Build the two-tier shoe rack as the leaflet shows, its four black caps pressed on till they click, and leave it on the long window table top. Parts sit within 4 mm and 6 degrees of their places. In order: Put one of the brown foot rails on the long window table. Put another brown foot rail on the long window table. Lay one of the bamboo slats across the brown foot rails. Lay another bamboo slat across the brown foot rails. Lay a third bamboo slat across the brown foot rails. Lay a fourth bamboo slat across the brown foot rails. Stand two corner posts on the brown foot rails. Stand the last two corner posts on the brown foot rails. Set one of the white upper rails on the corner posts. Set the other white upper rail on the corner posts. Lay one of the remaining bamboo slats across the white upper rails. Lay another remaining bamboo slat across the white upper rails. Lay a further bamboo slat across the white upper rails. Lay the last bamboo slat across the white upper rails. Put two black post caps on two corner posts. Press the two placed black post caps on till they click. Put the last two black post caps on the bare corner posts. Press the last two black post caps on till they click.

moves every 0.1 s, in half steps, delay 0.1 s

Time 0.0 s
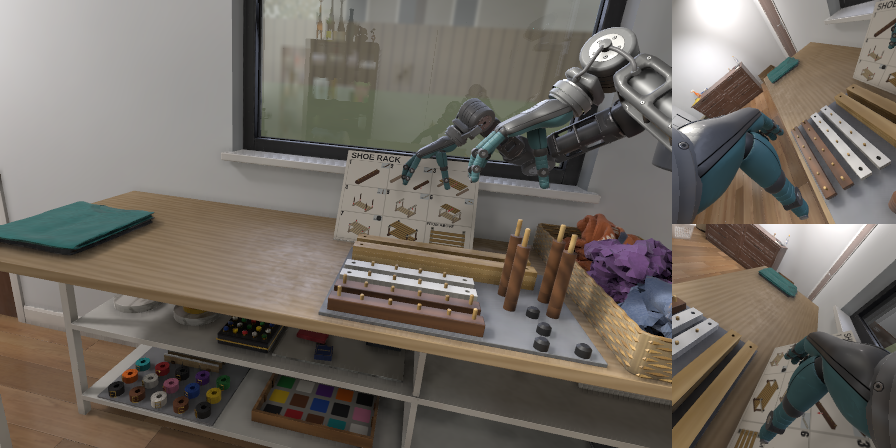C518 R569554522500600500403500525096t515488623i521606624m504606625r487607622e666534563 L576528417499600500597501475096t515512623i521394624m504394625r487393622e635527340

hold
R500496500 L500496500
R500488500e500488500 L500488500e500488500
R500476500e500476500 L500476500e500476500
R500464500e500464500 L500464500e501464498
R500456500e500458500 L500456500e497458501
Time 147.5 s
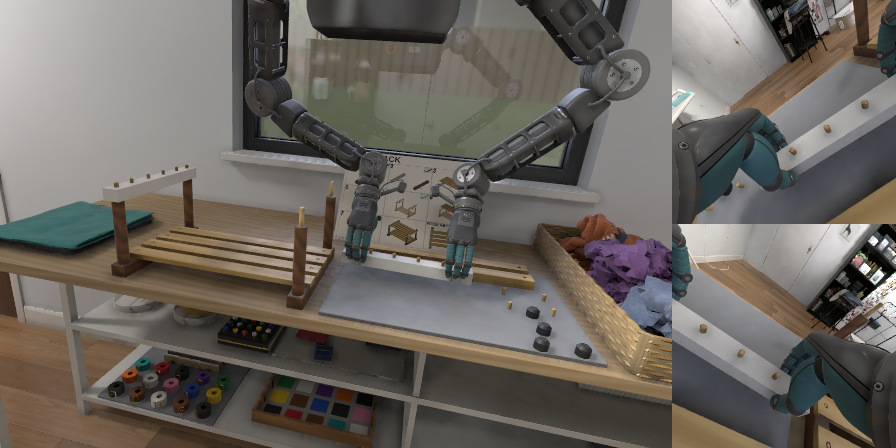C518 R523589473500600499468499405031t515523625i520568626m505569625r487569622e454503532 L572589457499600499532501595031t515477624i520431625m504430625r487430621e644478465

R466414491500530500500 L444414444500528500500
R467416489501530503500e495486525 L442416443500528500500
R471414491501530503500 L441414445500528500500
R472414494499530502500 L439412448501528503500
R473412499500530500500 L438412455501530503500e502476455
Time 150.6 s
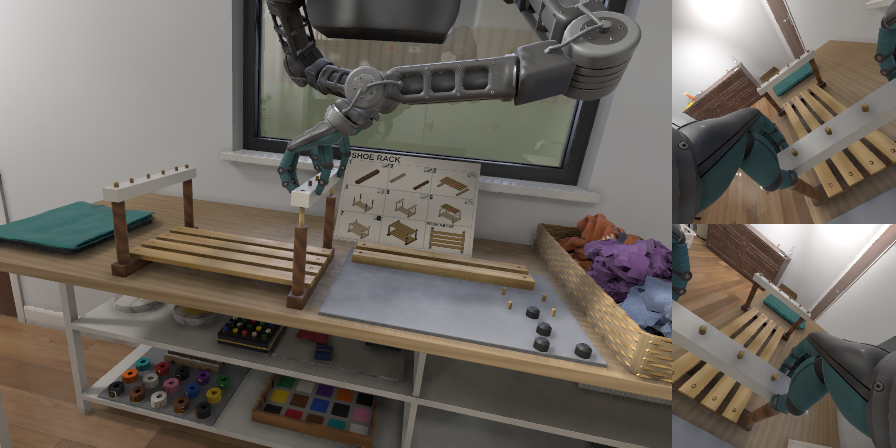C518 R499545493498600502403498523031t515523625i521568626m504569624r488569622e477480561 L487545442499600502597501477031t515477624i520431625m504430625r487430621e596479412

R500510500 L500512500
R500512500 L498512499
R500512500 L500510500
R500512500 L500510500
R500512500 L500512500
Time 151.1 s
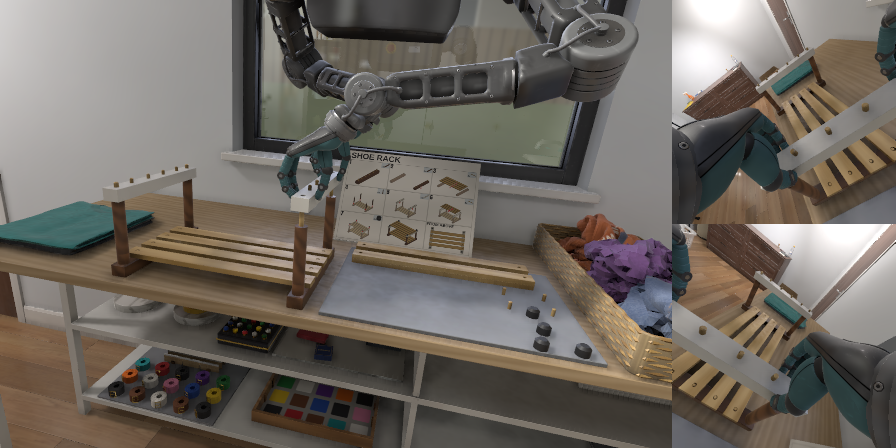C518 R499548493498600502403498523031t515523625i521568626m503569624r488569622e476481560 L487547442499600502597501477031t515477624i520431625m504430625r487430621e596479412

R500512500 L500512500
R500510500 L500512500
R500510500 L500510500e495498497
R500512500 L500510500
R500512500 L498510499
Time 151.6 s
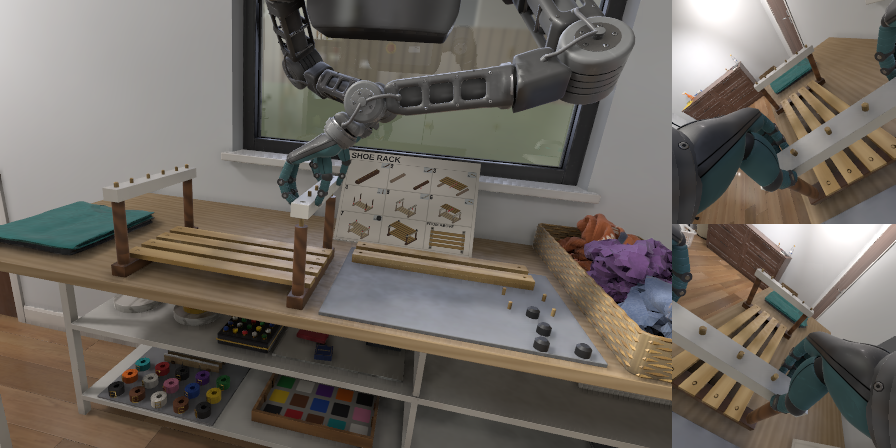C518 R499551493498600502403498523031t515523625i521568626m503569624r488569622e476482559 L487551442499600502597501477031t515477624i520431625m504430625r487430621e595480412

R500512500 L500512500
R500510500 L500512500
R500510500 L500512500
R500510500 L500512500
R500512500 L500512500t500479494i500514496
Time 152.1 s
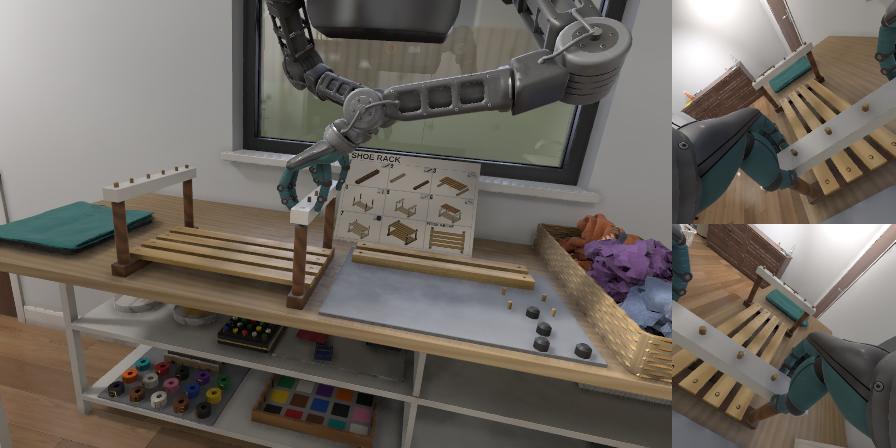C518 R499554493498600502403498523031t515523625i521568626m503569624r488568622e476482559 L487553442499600502597501477031t515477624i520431625m504430625r487430621e595481413

R500512500 L501510498
R499510502 L500508500
hold
R500500500
hold
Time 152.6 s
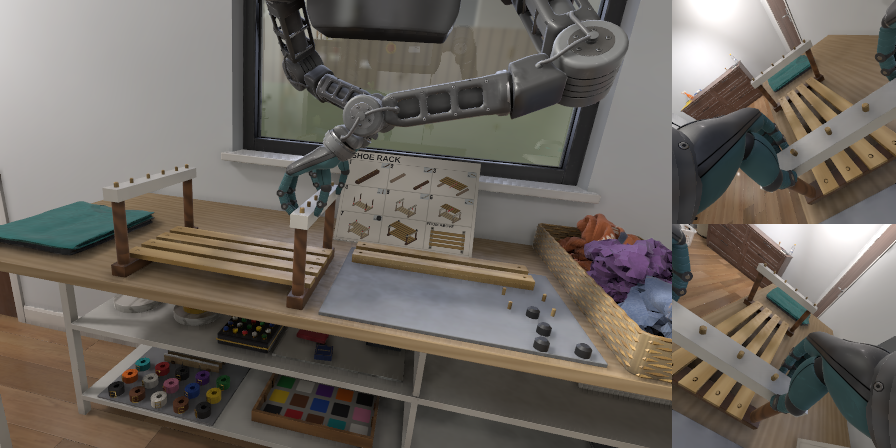C518 R499556493498600501403498523031t515523625i521568625m503569624r488568621e476483558 L487556442499600502597501477031t515477624i521431625m504431625r487431621e595482414

hold
R500500500t500512498i500494499m500497500r500498500 Lt500489498i500507499m500503500r500501500
Rt500499500i500499500m500499500r500499500 Lt501500500i500501500m500501500r500501500
Rt500498500i500502500m500502500r500502500 Lt500502500i500498500m500498500r500498500
Rt500496500i500504500m500504500r500504500 Lt500504500i500496500m500496500r500496500
Rt500494500i500510500m500509500r500509500 L500502500t500506500i500492500m500492500r500492500
Rt500495499m500506500 Lt500505500m500494500
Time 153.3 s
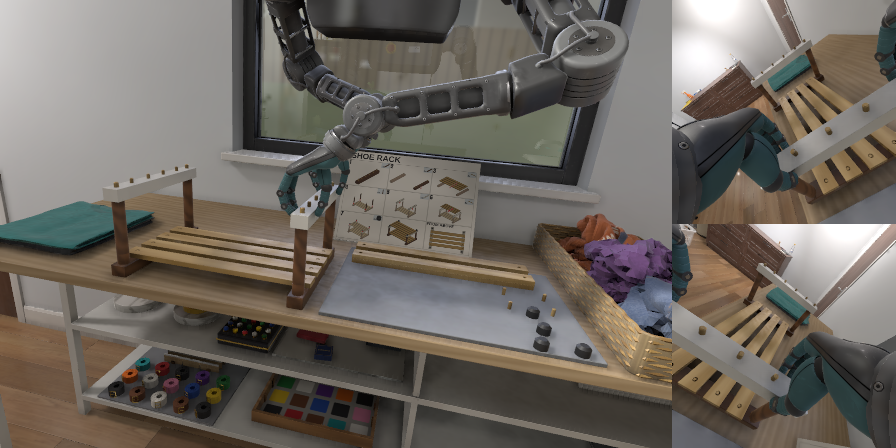C518 R499556493498600502403498523036t515519625i521570626m503571625r488571622e476483558 L487556442499600502597501477036t515480624i521429626m504428625r487429621e595482414

Rt500498499i500504499
Lt500501500i500499500
R502488501498498499500i500499500 L502486501t500499500
R505466503498494499500 L504462500t500499500
R513456509500486500500 L526450498500490500500
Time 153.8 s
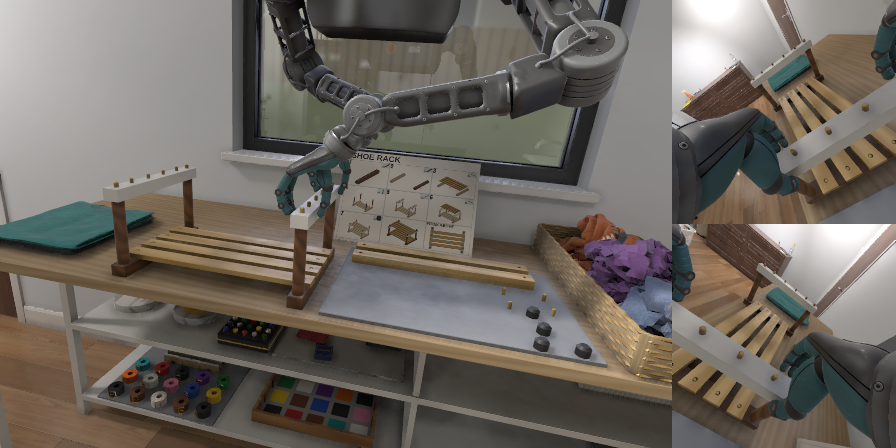C518 R499556493498600501403498523046t515516624i521577625m503577625r488578622e476483559 L487555442499600502597501477047t515484625i521422626m504423625r487422621e595481414

R525466514500474500500t500501501 L562460500500476500500
R532480520500466500500 L595488506501466498500
R535486519501462498500 L606514510498462499500
R534492517501462498500 L608532511498462499500
R533496514498462499500e473508499 L609540514500462500500
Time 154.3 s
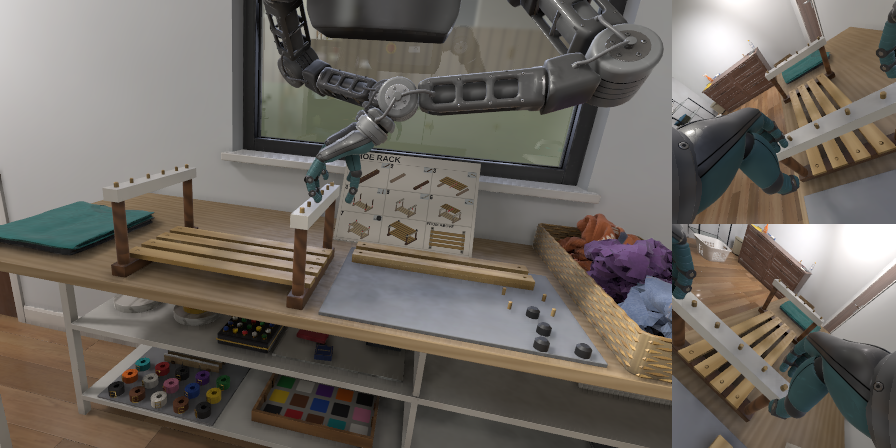C518 R506547497499600501400499497045t515516625i521577626m503577625r488578622e471480562 L506550443499600501600501501046t515483625i521422626m504422625r487422621e620481426

R533500511498462499500 L607542513500462500500
R532504508498462499500 L606542515498462499500e585476579
R534510505501462498500 L607542518499462497500
R533514502501462498500 L606540519498462499500
R532518499498462499500 L606540524498462499500
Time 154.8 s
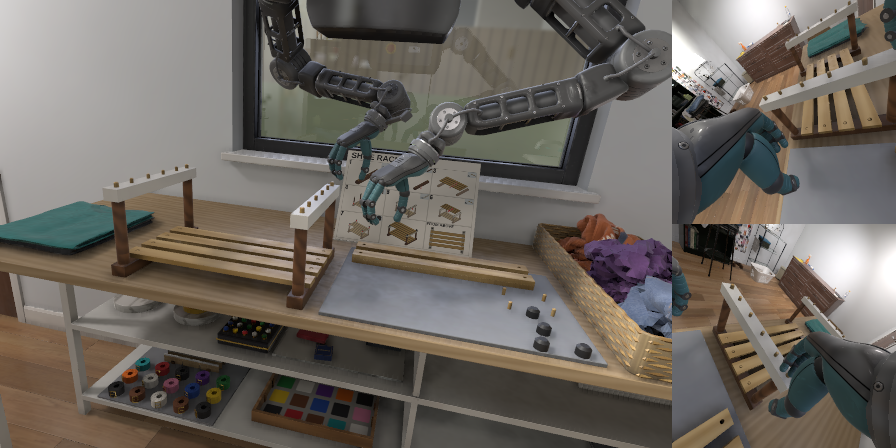C518 R515549499499600500407499464045t515517625i521577626m503577625r488578622e466483560 L534560447499600501594500535046t515483625i521422626m504422625r487422621e642474447

R533522498498462499500 L606542527498462499500
R535530494499462497500 L604542527498462499500
R536538492501462498500 L604542530498460499500e530466544
R537550491500462500500 L603540534498460499500
R540564485498462499500 L603540534498460499500
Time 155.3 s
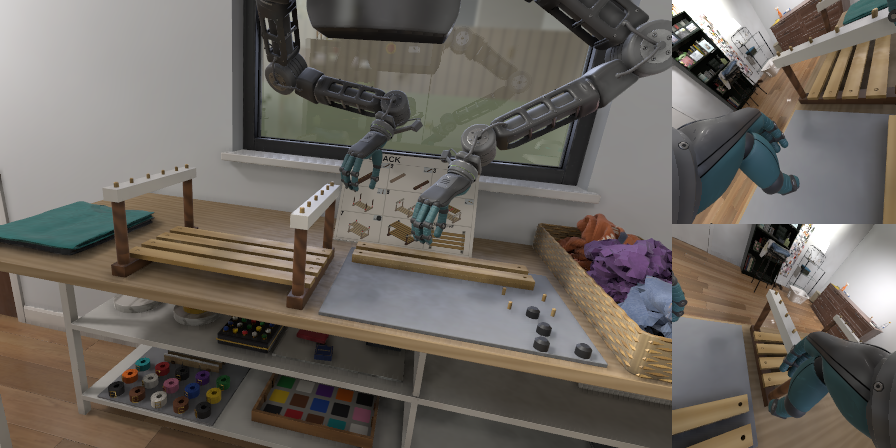C518 R523555499500600500422500437045t515517625i521577626m503577625r488578622e464487557 L558570453500600500579500561046t515483625i521422626m504422625r487422621e650467459

R541572484499462497500 L601540537500460500500
R541574484499462497500 L599540541500462500500
R544574483499462497500e505534453 L598542542498462499500
R545574481501462498500 L596542546498460499500
R547572478501462498500 L591540546501460498500
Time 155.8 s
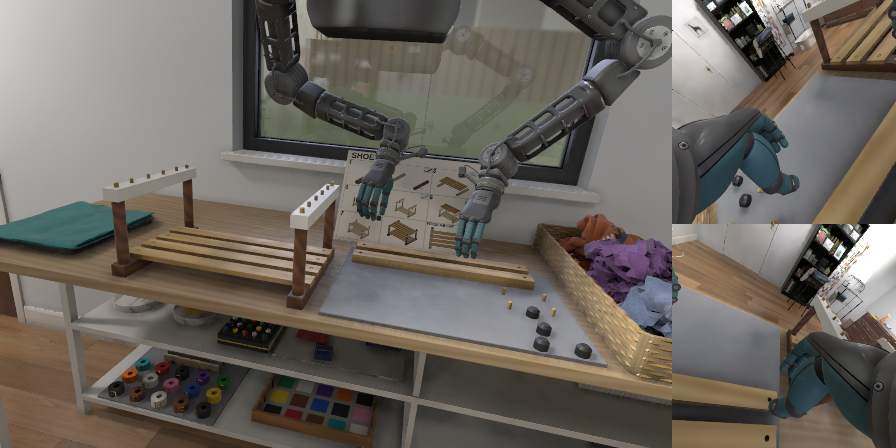C518 R534573495501600499448499415045t515517625i521577626m503577625r488578622e465494547 L584580463500600499554501584046t515483625i521422626m504422625r487422621e654463467

R545568477501464498500 L587538546501462498500
R538558480499470497500 L571532537498468499500
R528542486499478497500 L552524531498478499500
R517524494501488498500 L532514517501486498500
R507510495
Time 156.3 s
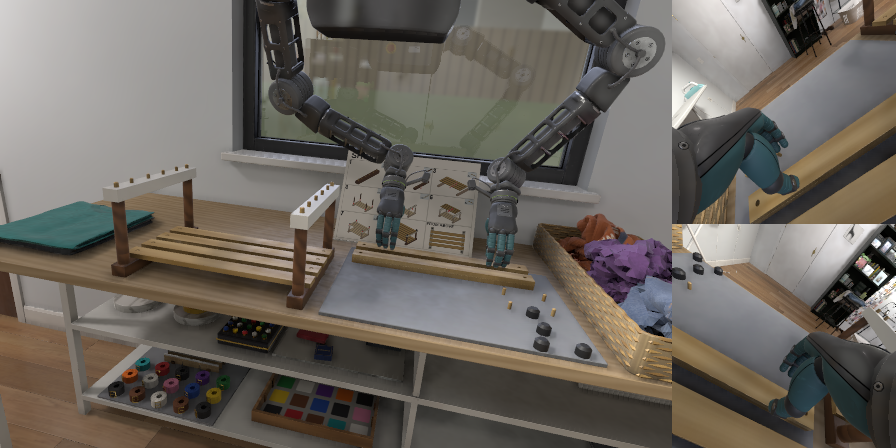C518 R544589489502600499475500403045t515517625i521577626m503577625r488578622e470501535 L605589474501600499526501597046t515483625i521422626m504422625r487422621e653466474

R501502498500498500500
L500500500
hold
R500510500t500499500i500501500m501501501 L500512500499500502500t500501500
R499530502499500502500 L500532500498500504500e485526503
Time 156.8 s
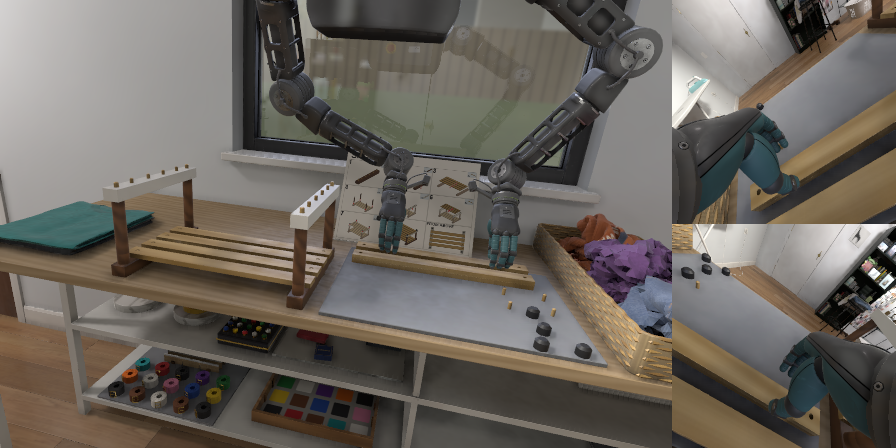C518 R545590489502600499476500403045t515517625i521577626m503577625r488578622e470501535 L606590474501600499524500597046t515483625i521422626m504422625r487422621e653466474

R499544502498500504500m500501500 L497544501
R500544500 L498544499
R501532498 L500532500
R500516500 L500516500
R500504500 L500504500
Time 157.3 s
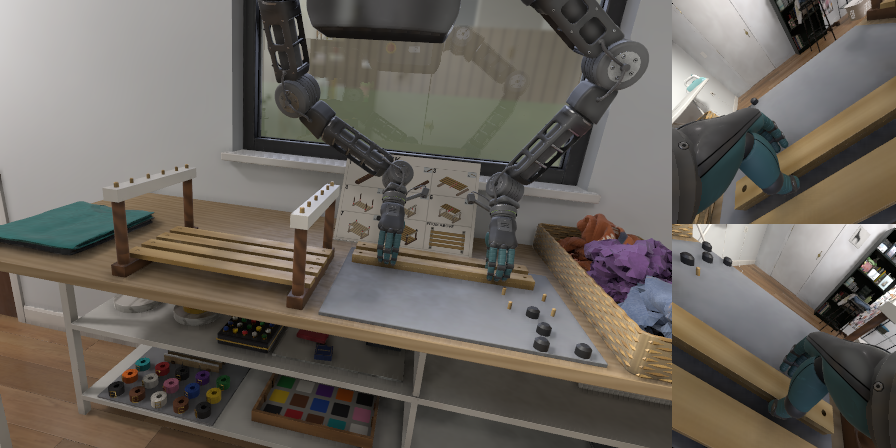C518 R545599489500600499476499403047t515516625i521578626m504578625r488578622e475502530 L605599475500600498524502597047t515484624i521422626m504422625r487422621e648472476

hold
hold
Rt500506500i500495500m500495500r500495500 Lt500495500i500505500m500505500r500505500
hold
Ri500495500m500495500r500495500 Lt500495500i500506500m500505500r500505500
Rt500499500i500495500m500495500r500494500 Lt500495500i500506500m500505500r500505500
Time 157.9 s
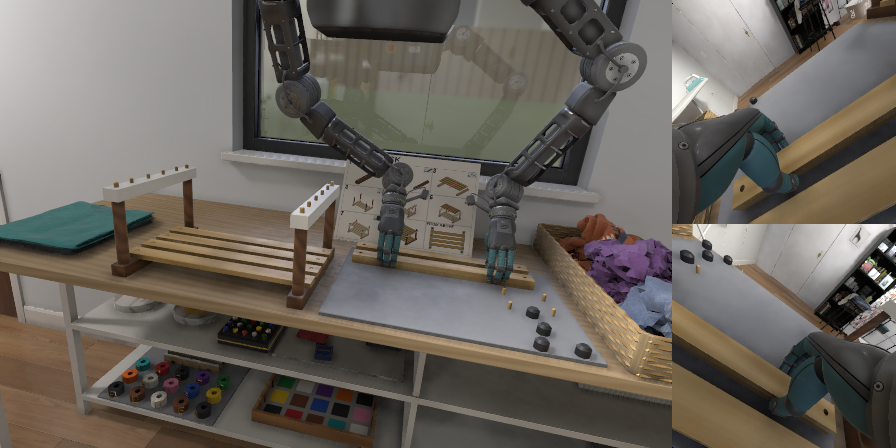C518 R545599489501600499476499403039t515520625i521574626m504574625r488574622e475502530 L605599475500600498524502597040t515481625i521426626m504426625r487426621e648473476

Rt500501500i500499500m501500500r500494500 Lt500501500i500501500m500502500r500505500
Rt500510498i500496499m500499500r500499500 Lt500492499i500504499r500505500
Rt501520496i500493498m500497499r500498499 Lt501482496i500508498m500502499r500502500
Rt502524494i500489497m500495498r500495499 Lt502475494i500511497m500504498r500503499
Rr500494498 Lt502477494m500505498
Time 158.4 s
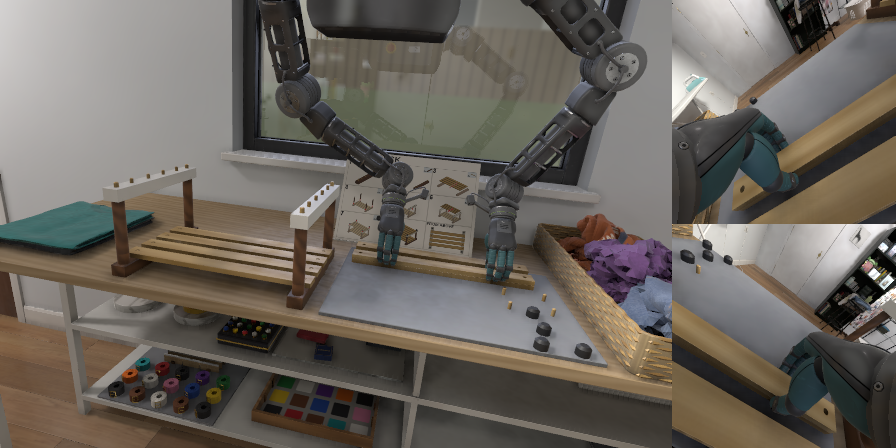C518 R545599489500600499476499403035t515521624i521571625m504572625r488572622e475502530 L605599475500600498524502597035t515479624i521429625m504429625r487429622e648473476

Ri499487497m500493498 Lt502477494i499513497m500507498
hold
Rr500496499
R498486499 L500486500
R497462501 L497462501
R494434503 L494434503
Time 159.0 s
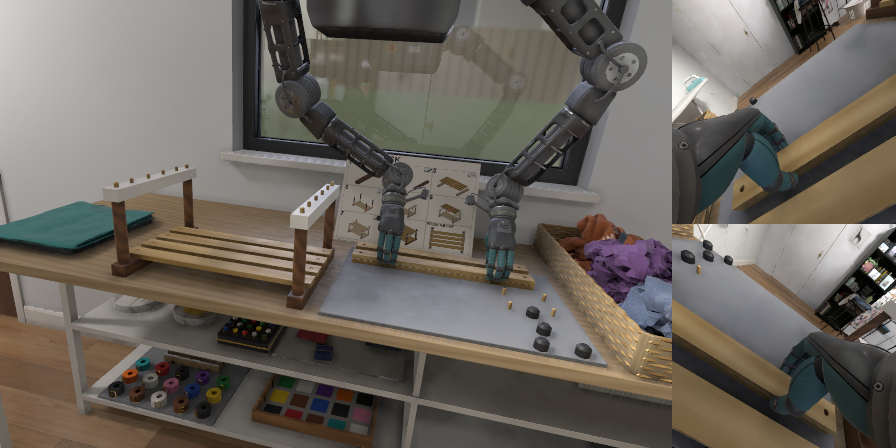C518 R545597489501600499477499403035t515521624i521571625m504571625r487571622e473501532 L605597475500600498524502597035t515479624i520429625m504429625r487429622e650470475

R485410506 L486410504
R479396505e446486544 L481396506
R478390506 L477390504
R476394494 L476392494
R472398471 L472400471
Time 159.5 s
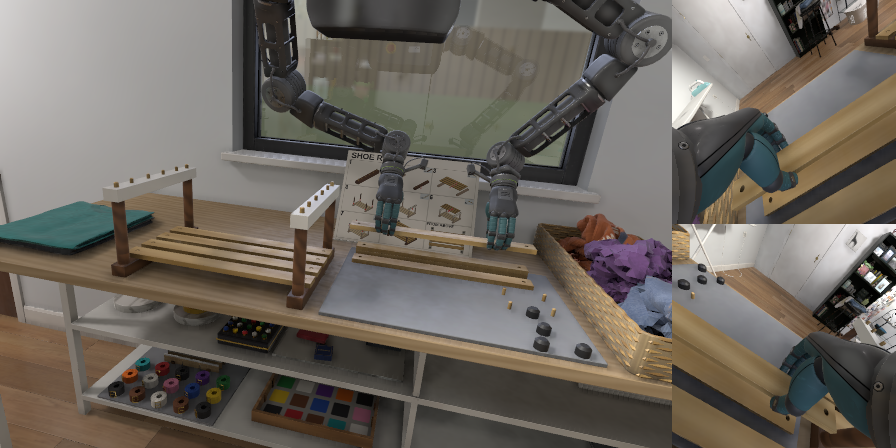C518 R541576490501600499477499403035t515521624i521571625m504571625r487571622e463498541 L602576475500600498524502597035t515479624i520429625m504429625r487429622e656458470

R466408445 L468410446
R461416433 L462416431
R453426431e471504491 L453424431
R439436432 L439436432
R425454433 L425456433
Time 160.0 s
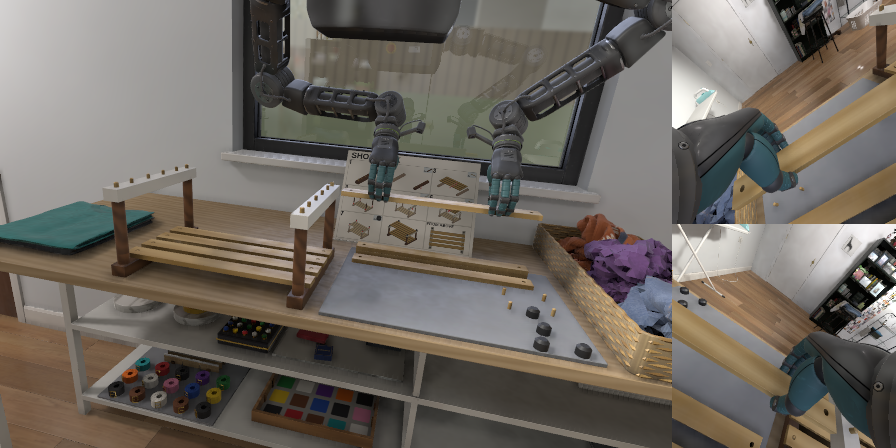C518 R532553478501600499477499403035t515521624i521571625m504571625r487571622e455497544 L593553463500600499524501597035t515479624i520430625m504429625r487429622e660443461

R414476437 L414476437
R407492437t501523494r501496499 L406492439
R402498437 L403498440
R403498440e428494474 L401498439e466594508
R402498442e426490473 L400498441
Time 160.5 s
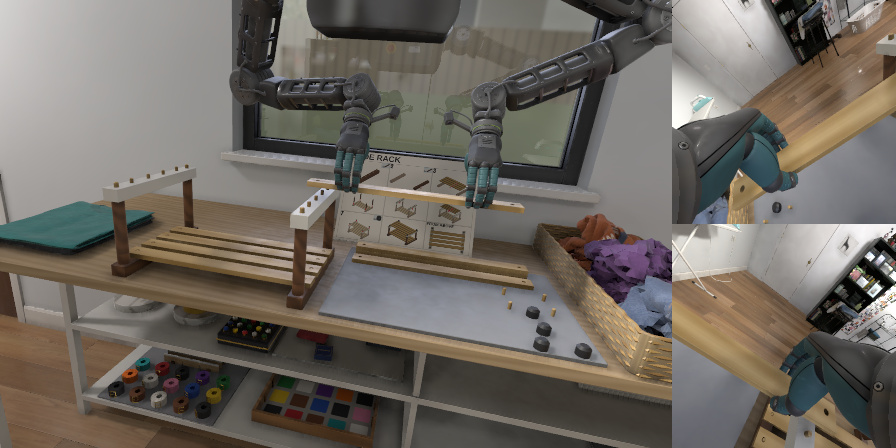C518 R508546460501600499477499403035t515521624i521571625m504571625r488571622e437496538 L569546445500600498524502597035t515479624i520429625m504429625r487429622e655459462

R398498444e425484475 L398498444
R398498449e425476479 L397498450
R397498455e422468480 L396496457
R394498460e418458482 L394496460
R392498472 L390498471
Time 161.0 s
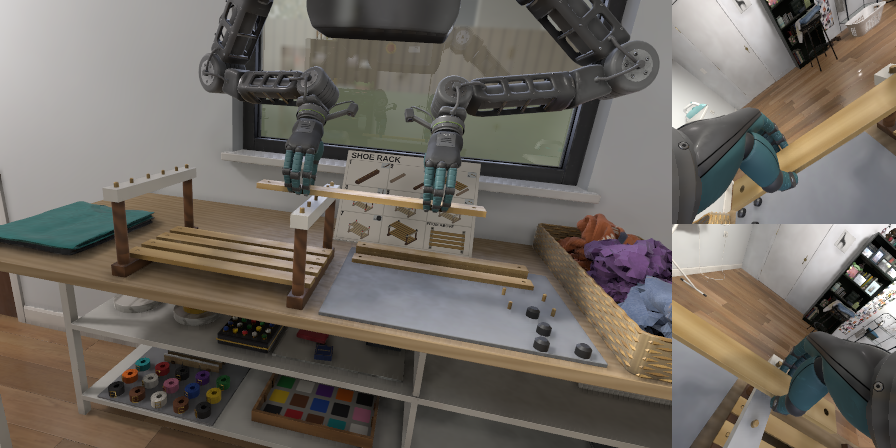C518 R485546447501600499477499403035t515521624i520571625m504571625r488571622e421491533 L546546433500600498524501597035t515479624i520429625m504429625r487429622e642480462

R390496480 L387498481
R387498493 L386496492e389572494
R387498502 L385496501e387560493
R388498513 L388496513e388550500
R391498529499502502500 L391498529e390542510
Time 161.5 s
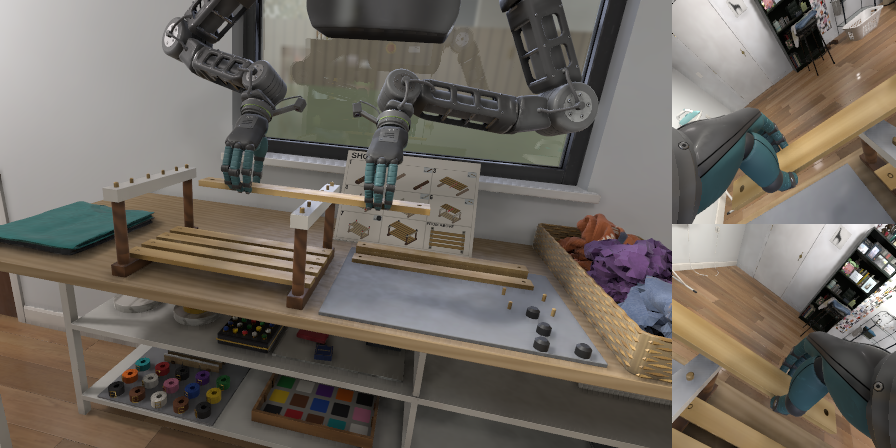C518 R456546443501600499476499403035t515521624i520571625m504571625r488571622e399473531 L517545428500600498524501597035t515479624i520430625m504429625r487429622e615500460

R397498546 L397496546e396534518
R407498561 L407496561e406524526
R425496578 L425498578e423516535
R451498594500500500500 L450498596e448510544
R471498607e482418421 L472500608e468506551
